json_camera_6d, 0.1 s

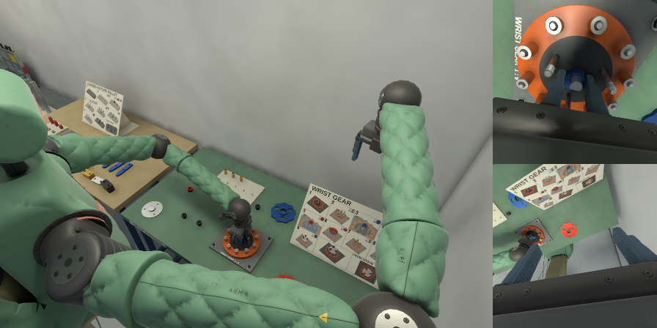R 361 5 801, 3 74 67, 69 47 -55, 110. L -20 338 1290, 2 74 67, 50 -59 64, 29. Base. Camera 1159, -3 -74 -67
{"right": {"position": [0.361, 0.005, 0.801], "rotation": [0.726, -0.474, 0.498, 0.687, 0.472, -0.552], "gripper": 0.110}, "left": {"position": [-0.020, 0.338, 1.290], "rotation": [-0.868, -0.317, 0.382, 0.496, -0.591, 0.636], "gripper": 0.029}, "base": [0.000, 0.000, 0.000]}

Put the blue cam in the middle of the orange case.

{"right": {"position": [0.361, 0.005, 0.802], "rotation": [0.726, -0.474, 0.499, 0.687, 0.472, -0.552], "gripper": 0.110}, "left": {"position": [-0.021, 0.338, 1.289], "rotation": [-0.868, -0.318, 0.381, 0.496, -0.592, 0.636], "gripper": 0.044}, "base": [0.000, 0.000, 0.000]}
